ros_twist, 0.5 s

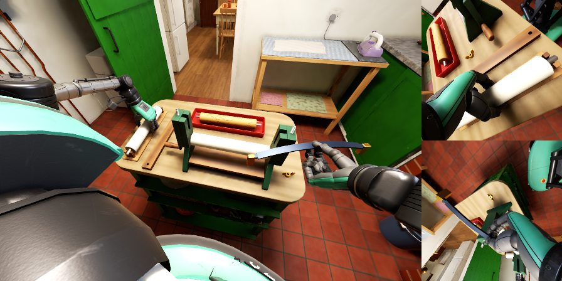R 425 -49 249, 80 60 -8, -7 -5 -100, 1, tips 15 41 124, 24 56 126, 6 57 126, -10 43 56, -22 42 51. L 376 600 35, -12 32 -94, -32 88 34, 42, tips 15 -17 124, 24 -74 125, 6 -74 125, -10 -41 66, -21 -39 60. Base. Head 32 47. Camera 81 42 560, 55 36 -75, 52 -85 -2

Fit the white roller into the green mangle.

right_twist: {linear: {x: 0.000, y: 0.000, z: 0.000}, angular: {x: 0.00, y: 0.00, z: 0.00}}
right_gripper: {position: 0.000}
right_thumb: {thumb_x: 0.000, thumb_y: 0.000, thumb_z: 0.000}
right_index: {index_x: 0.000, index_y: 0.000, index_z: 0.000}
right_middle: {middle_x: 0.000, middle_y: 0.000, middle_z: 0.000}
right_ring: {ring_x: 0.000, ring_y: 0.000, ring_z: 0.000}
right_little: {little_x: 0.000, little_y: 0.000, little_z: 0.000}
left_twist: {linear: {x: 0.000, y: 0.001, z: 0.022}, angular: {x: 0.00, y: 0.00, z: 0.00}}
left_gripper: {position: 0.024}
left_thumb: {thumb_x: 0.002, thumb_y: -0.041, thumb_z: -0.016}
left_index: {index_x: -0.002, index_y: 0.024, index_z: -0.007}
left_middle: {middle_x: -0.002, middle_y: 0.022, middle_z: -0.009}
left_ring: {ring_x: 0.000, ring_y: 0.000, ring_z: -0.009}
left_little: {little_x: 0.003, little_y: 0.002, little_z: -0.009}
cmd_vel: {linear: {x: 0.000, y: 0.000}, angular: {z: 0.000}}
head: {pan: 0.00, tilt: 0.00}
